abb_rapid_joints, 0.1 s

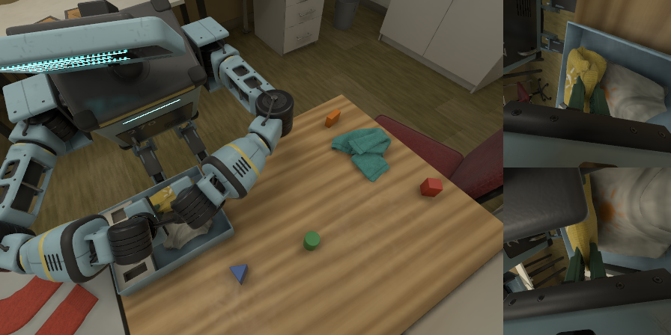R joints 119 34 -80 98 126 -102 -15, 413 -116 836, -63 18 -75, 76 0 -64, 9. L joints 127 7 -91 79 131 -99 -13, 410 -26 835, -65 -3 -76, 76 2 -65, 10. Torso joints 254. Base. Camera 812 -10 1456, -50 25 -83, 52 85 -6
T_ROB_R: MoveAbsJ [118.8,33.9,-79.7,98.2,126.2,-102.2,-15.4], vmax, fine, tool0;
T_ROB_R: g_MoveTo 9.3;
T_ROB_L: MoveAbsJ [127.3,7.0,-91.1,79.3,130.9,-99.4,-12.8], vmax, fine, tool0;
T_ROB_L: g_MoveTo 9.5;
Set_torso [254.4];
Set_base [0.0,0.0,0.0];

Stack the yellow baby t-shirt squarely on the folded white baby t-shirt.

T_ROB_R: MoveAbsJ [118.7,33.5,-80.1,96.9,124.2,-102.0,-16.1], vmax, fine, tool0;
T_ROB_R: g_MoveTo 5.3;
T_ROB_L: MoveAbsJ [127.8,6.7,-92.5,78.0,129.8,-98.5,-15.4], vmax, fine, tool0;
T_ROB_L: g_MoveTo 5.9;
Set_base [0.0,0.2,0.0];
